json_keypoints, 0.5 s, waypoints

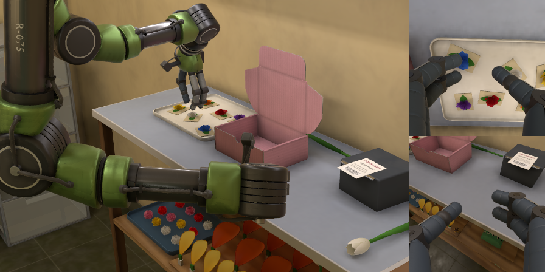R 428 -240 129, 81 43 -40, 50 -86 10, 37, tips 0 -27 145, 12 26 147, -12 26 147. L 640 283 91, 0 0 -100, 10 99 0, 37, tips 0 28 145, 12 -26 147, -12 -26 147. Base. Camera -240 -977 651, 54 74 -40, 80 -60 -4
{"right": {"points": [330.1, -291.6, 176.3, 413.5, -216.0, 125.9, 441.8, -264.9, 131.4], "thumb": [0.0, -27.4, 145.5], "index": [11.5, 26.5, 146.7], "middle": [-11.5, 26.5, 146.7]}, "left": {"points": [639.9, 282.7, 211.2, 643.1, 311.4, 91.3, 637.2, 254.7, 91.1], "thumb": [0.0, 27.6, 145.3], "index": [11.5, -26.5, 146.7], "middle": [-11.5, -26.5, 146.7]}, "base": [0.0, 0.0, 0.000]}

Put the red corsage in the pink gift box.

{"right": {"points": [327.4, -293.0, 176.4, 410.8, -217.2, 126.4, 439.3, -266.4, 131.9], "thumb": [0.0, -28.0, 145.4], "index": [11.5, 26.5, 146.1], "middle": [-11.5, 26.5, 146.1]}, "left": {"points": [637.1, 281.3, 213.0, 640.7, 310.3, 93.1, 634.7, 253.6, 92.8], "thumb": [0.0, 27.9, 145.3], "index": [11.5, -26.6, 146.2], "middle": [-11.5, -26.6, 146.2]}, "base": [41.7, 21.2, -0.012]}
